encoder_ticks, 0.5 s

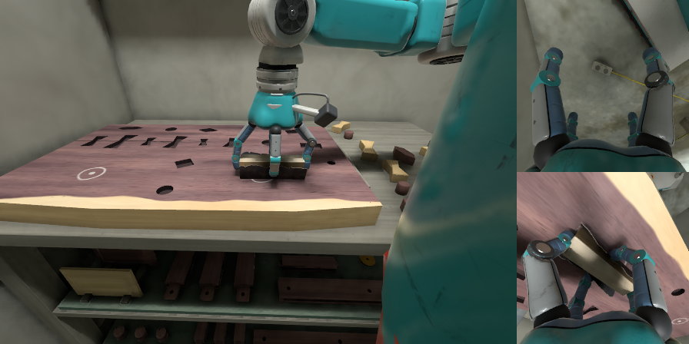R joints 25 75 -30 133 74 -93 20, 314 -351 864, 2 -2 -100, 80 60 0, 106, tips 0 -57 122, 22 0 122, 0 63 123, -23 0 123. L joints -11 32 -55 56 -162 23 -49, 44 375 378, 0 0 -100, 0 -100 0, 126, tips 0 73 123, 73 0 123, 0 -73 123, -73 0 123. Torso joints 423. Base. Head -52 30. Camera 129 -71 1040, 53 -68 -50, -79 -61 0
2328,2900,1702,3565,2887,986,2276,106,0,-57,122,22,0,122,0,63,123,-23,0,123,1922,2411,1420,2685,207,2313,1487,126,0,73,123,73,0,123,0,-73,123,-73,0,123,423,0,0,2048,1456,2392

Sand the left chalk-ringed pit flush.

2346,2878,1676,3558,2860,970,2286,91,0,-19,116,-13,0,97,0,12,117,14,0,97,1920,2412,1422,2690,203,2317,1489,126,0,73,123,73,0,123,0,-73,123,-73,0,123,423,0,0,2048,1456,2392
